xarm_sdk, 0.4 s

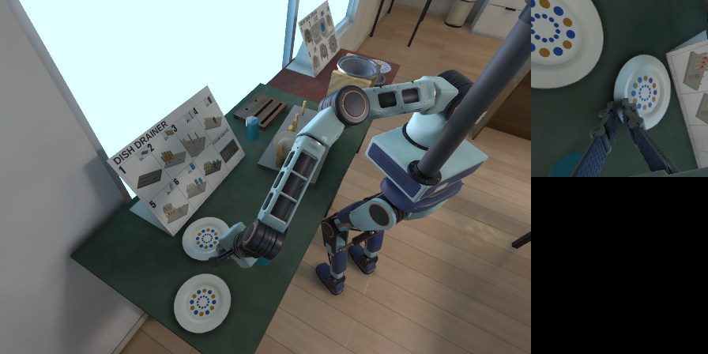R 48 697 30, 45 20 -87, 80 34 50, 10. Base. Camera -308 780 796, 55 -33 -77, -46 -89 4
arm.set_servo_cartesian([47.8, 697.2, 29.9, 150.2, -0.2, 113.3])
arm.set_gripper_position(63)
base.move(0.0, 0.0, 0.0)

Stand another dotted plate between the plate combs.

arm.set_servo_cartesian([51.0, 698.3, 45.7, 150.4, -0.2, 113.4])
arm.set_gripper_position(0)
